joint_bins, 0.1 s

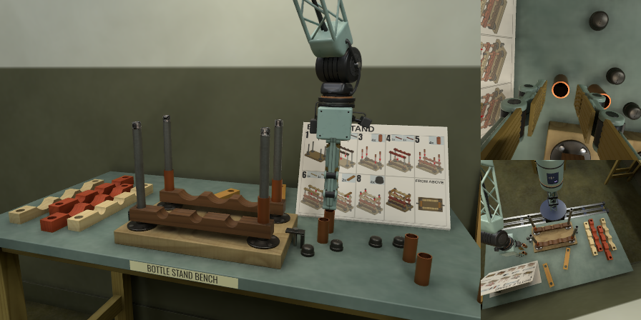R joints 26 62 79 0 39 64, 864 -407 98, 0 0 -100, -100 0 0, 43. Torso joints 238. Base. Camera -90 -447 412, 93 28 -23, 29 -96 0

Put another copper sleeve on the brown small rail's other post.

128 129 128 128 127 128 63 128 128 128 128
